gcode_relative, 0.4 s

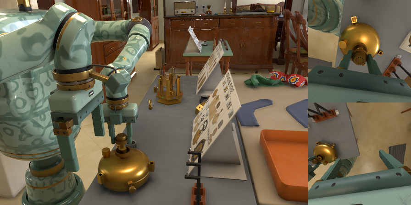R 391 -370 316, 1 0 -100, -1 -100 0, 110. L 351 -69 149, 0 0 -100, 100 7 0, 43. Base. Camera 604 -757 571, -18 91 -38, 98 18 -4

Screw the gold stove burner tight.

T2 G91 G1 X0.0 Y0.0 Z-0.2 A0.0 B0.4 C-45.7 S33.2
